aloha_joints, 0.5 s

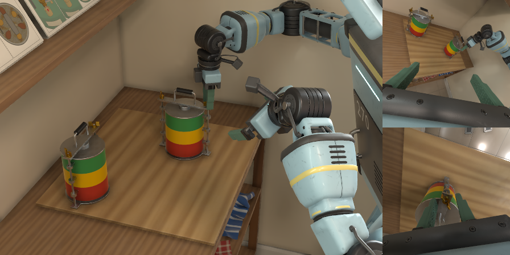R joints 85 68 -75 102 -97 89 -155, 445 -412 208, 1 -1 -100, -14 99 -1, 39. L joints 77 44 -39 132 84 -71 -139, 390 71 438, 33 -77 -55, -71 -59 38, 110. Torso joints 496. Base. Camera 579 1136 1074, -4 -85 -53, -100 5 0
[1.343, 0.773, -0.681, 2.311, 1.465, -1.235, -2.427, 1.00, 1.490, 1.192, -1.316, 1.775, -1.698, 1.561, -2.710, 0.36, 0.496, 0.000, 0.000, 0.000]

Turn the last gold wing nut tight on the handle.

[1.343, 0.773, -0.681, 2.311, 1.465, -1.235, -2.427, 1.00, 1.490, 1.192, -1.315, 1.776, -1.698, 1.561, -2.706, 0.00, 0.496, 0.000, 0.000, 0.000]
